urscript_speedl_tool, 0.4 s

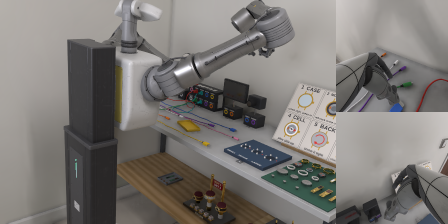R 433 259 1649, 6 81 58, 99 0 -10, 22, tips 15 24 122, 17 77 124, 7 47 80, -11 44 71. L -80 614 2192, 1 82 58, 100 0 -2, 11, tips 17 -32 122, 18 -70 123, 7 -47 80, -11 -43 71. Base. Camera 655, 2 32 95, 100 -6 0

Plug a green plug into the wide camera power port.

speedl(in_tool([-0.001, 0.000, -0.001, 0.00, 0.00, 0.00]), a=5) # right
rq_move(200) # right
set_thumb([0.000, 0.000, 0.000]) # right
set_index([0.000, 0.000, 0.000]) # right
set_middle([0.000, 0.000, 0.000]) # right
set_ring([0.000, 0.000, 0.000]) # right
speedl(in_tool([0.013, 0.002, 0.018, 0.00, 0.00, 0.00]), a=5) # left
rq_move(230) # left
set_thumb([0.000, 0.000, 0.000]) # left
set_index([0.000, 0.000, 0.000]) # left
set_middle([0.000, 0.000, 0.000]) # left
set_ring([0.000, 0.000, 0.000]) # left
set_base([0.000, 0.000, 0.000])
